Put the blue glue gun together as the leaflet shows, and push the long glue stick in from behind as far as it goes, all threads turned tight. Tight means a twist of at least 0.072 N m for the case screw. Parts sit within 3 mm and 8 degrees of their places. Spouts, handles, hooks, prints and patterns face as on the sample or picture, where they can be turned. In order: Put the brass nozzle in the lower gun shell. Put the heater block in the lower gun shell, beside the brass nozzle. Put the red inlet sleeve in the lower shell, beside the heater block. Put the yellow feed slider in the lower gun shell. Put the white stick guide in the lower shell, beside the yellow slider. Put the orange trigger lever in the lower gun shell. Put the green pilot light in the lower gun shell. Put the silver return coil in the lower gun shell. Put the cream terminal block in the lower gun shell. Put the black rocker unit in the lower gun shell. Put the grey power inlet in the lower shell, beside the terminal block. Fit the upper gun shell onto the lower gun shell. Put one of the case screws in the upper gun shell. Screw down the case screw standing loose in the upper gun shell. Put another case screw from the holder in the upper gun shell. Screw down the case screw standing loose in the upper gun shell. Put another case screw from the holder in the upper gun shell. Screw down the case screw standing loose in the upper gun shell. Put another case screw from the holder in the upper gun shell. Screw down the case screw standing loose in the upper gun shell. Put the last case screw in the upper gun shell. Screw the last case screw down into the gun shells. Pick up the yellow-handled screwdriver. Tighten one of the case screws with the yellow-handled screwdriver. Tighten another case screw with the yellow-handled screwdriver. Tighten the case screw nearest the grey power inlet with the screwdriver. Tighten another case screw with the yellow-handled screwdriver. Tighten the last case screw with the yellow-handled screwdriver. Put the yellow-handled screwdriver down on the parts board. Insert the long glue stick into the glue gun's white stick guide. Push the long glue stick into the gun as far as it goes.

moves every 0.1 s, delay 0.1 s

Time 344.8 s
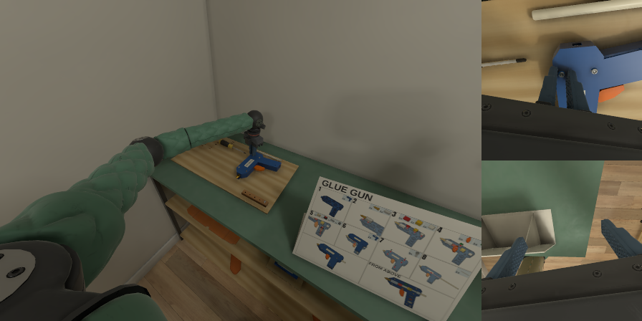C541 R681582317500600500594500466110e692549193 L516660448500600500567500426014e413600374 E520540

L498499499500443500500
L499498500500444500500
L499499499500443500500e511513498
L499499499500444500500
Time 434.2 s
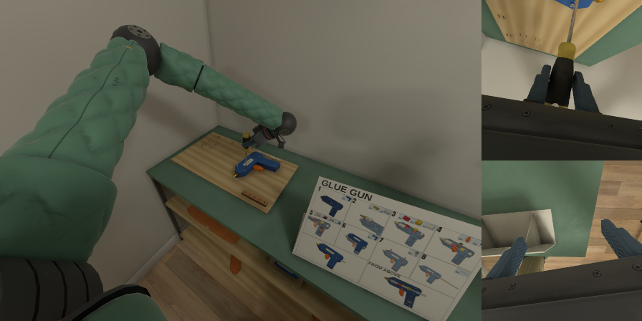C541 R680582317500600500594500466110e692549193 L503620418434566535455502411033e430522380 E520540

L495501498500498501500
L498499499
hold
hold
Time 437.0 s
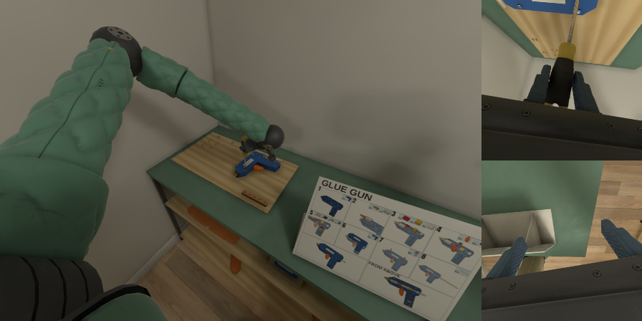C540 R681582318500600500594500466110e692549194 L504624418457565563419503442033e419522379 E520540

hold
L497501499499497500500
L497498499499494500500
L498494499499495500500
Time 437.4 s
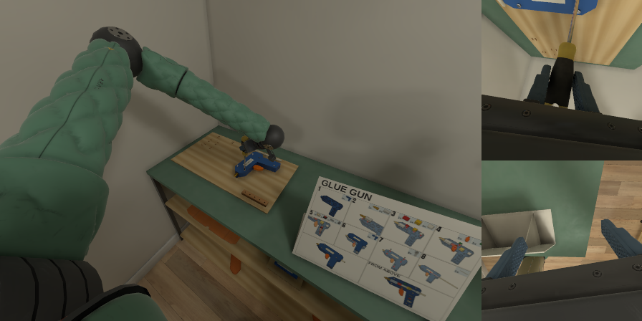C540 R681582318500600500594500466110e692549194 L503624418456565562420503440033e419522379 E520540

L498490500
L496489501500499500500
L494491501
L495495501
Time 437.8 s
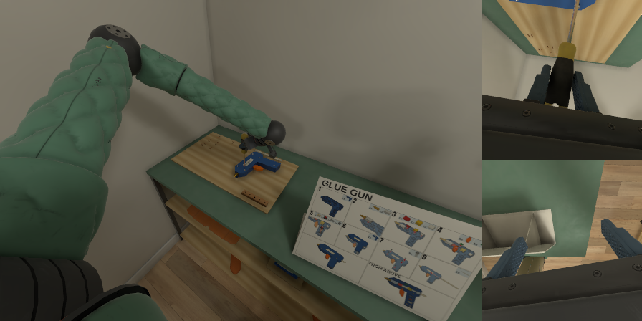C541 R681582317500600500594500466110e692549193 L502621418453566559422502437033e418522379 E520540

hold
hold
hold
L494498503500493500500
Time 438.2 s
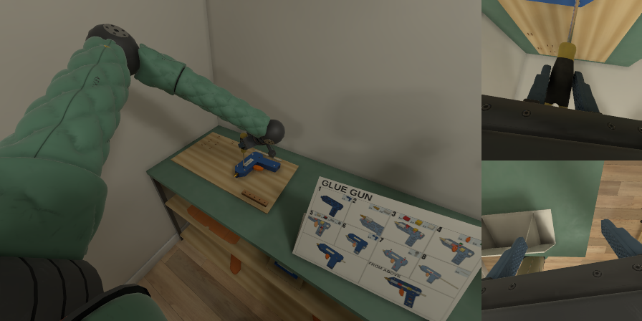C541 R681582317500600500594500466110e692549193 L502621418453566559422502437033e418521378 E520540

L488498506500486499500
L485498508500483499500
L484498508501483500500
L484498508501482500500
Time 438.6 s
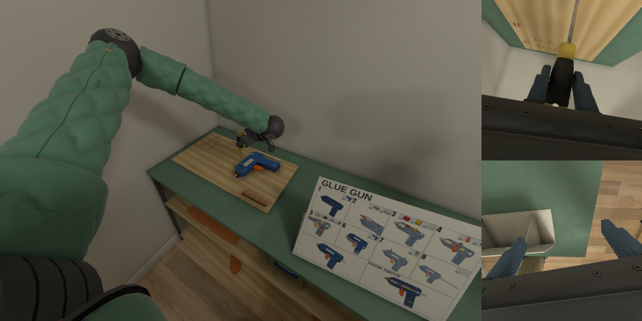C541 R681582317500600500594500466110e692549193 L497620421443566549436502423033e417523379 E520540

L486498508500482500500
L489499506500486500500
L492500503501491500500
L495500501
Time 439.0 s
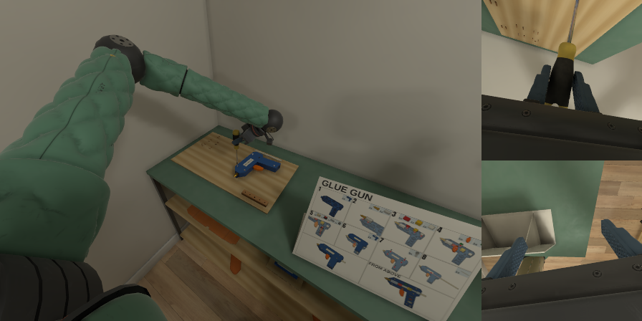C541 R681582317500600500594500466110e692549193 L492620424433566535455503411033e418527380 E520540

L497499500500499500500
hold
hold
L501502499500494500500e516506504
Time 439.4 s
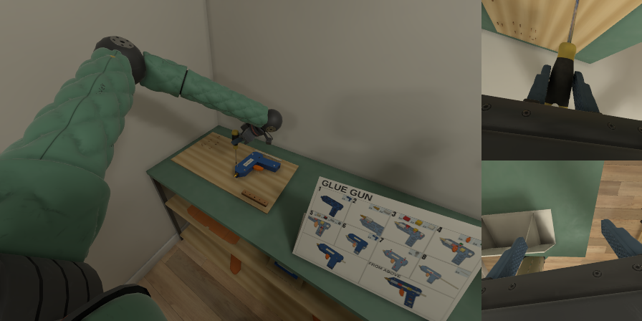C541 R681582317500600500594500466110e692549193 L492620425432565534457503410033e418527380 E520540

L503505498500488500500
L503506498500489500500
L501506499
L500505499500503500500
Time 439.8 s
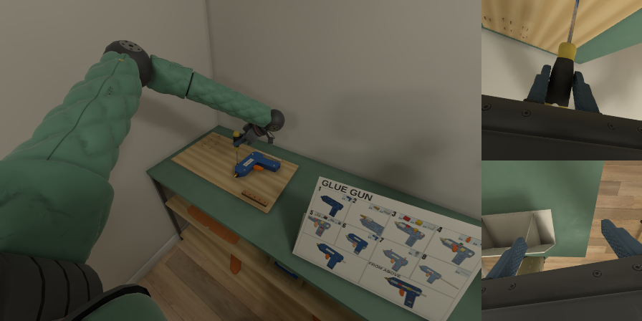C541 R681582317500600500594500466110e692549193 L493623424429565525469503405033e422530381 E520540

L499503499500510500500
L498503499500515499500
L498503500500516499500
L499503500499517500500e497497499
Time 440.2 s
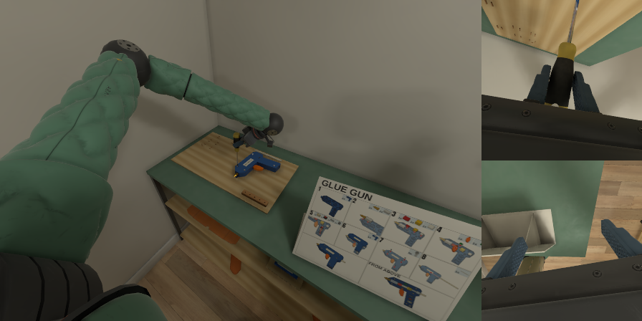C541 R681582317500600500594500466110e692549193 L493624425433565536455504411033e420529381 E520540

L499503501499517500500
L499503501499517500500
L499503500499518500500
L499503500499518499500
